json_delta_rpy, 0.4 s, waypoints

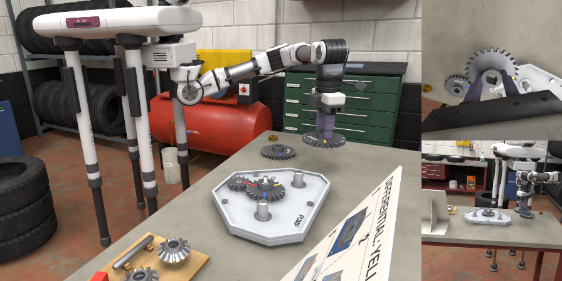R 738 -190 126, 0 0 -100, 43 -90 0, 40. Base. Camera 724 -1100 429, -32 88 -34, 94 33 -4

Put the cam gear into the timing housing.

{"arm": {"position": {"x": -38.9, "y": -100.8, "z": 6.3}, "rotation": {"roll": -0.1, "pitch": -0.4, "yaw": -42.9}, "grip": 0.01}}
